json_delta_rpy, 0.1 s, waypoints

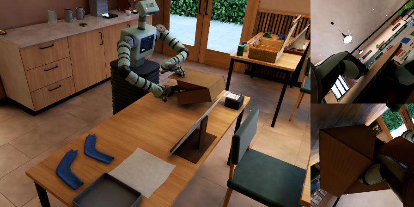R 588 -184 145, 99 11 11, -11 99 0, 0, tips 13 32 104, 16 41 104, 4 41 104. L 521 -116 210, 78 -21 -59, -57 16 -81, 0, tips 11 -41 102, 18 -41 105, 3 -43 106. Base. Camera 1295 -1673 968, -47 73 -50, 83 56 2

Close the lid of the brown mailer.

{"right": {"position": {"x": -0.7, "y": 0.0, "z": 0.6}, "rotation": {"roll": 0.1, "pitch": 0.2, "yaw": 0.0}, "thumb": {"thumb_x": 1.2, "thumb_y": 29.8, "thumb_z": -16.0}, "index": {"index_x": 0.1, "index_y": -13.5, "index_z": -7.0}, "middle": {"middle_x": 0.6, "middle_y": -13.9, "middle_z": -7.5}}, "left": {"position": {"x": -1.0, "y": -0.9, "z": 14.1}, "rotation": {"roll": 2.5, "pitch": 9.2, "yaw": 0.2}, "thumb": {"thumb_x": 2.7, "thumb_y": -4.5, "thumb_z": -0.7}, "index": {"index_x": -1.0, "index_y": 5.9, "index_z": -2.6}, "middle": {"middle_x": 0.6, "middle_y": 3.9, "middle_z": -1.8}}, "base": {"forward": 0.0, "left": 0.7, "turn_left": 0.0}}
